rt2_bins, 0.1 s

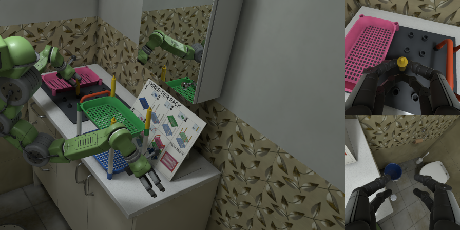R 345 -616 140, 33 -52 -79, -59 -77 26, 49, tips 19 -32 146, 18 33 147, -18 32 147, -18 -33 147. L 645 208 109, 60 2 -80, 2 -100 0, 12, tips 18 13 145, 18 -15 145, -18 -4 144, -18 4 145. Base. Camera -521 -1215 1142, 70 47 -54, 62 -77 14

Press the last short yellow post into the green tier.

0 128 128 128 128 128 128 156 128 128 128 128 128 128 128 128 128 128 128 128 123 122 138 128 128 124 255 128 128 128 128 128 128 128 128 128 128 128 128 128 128 128
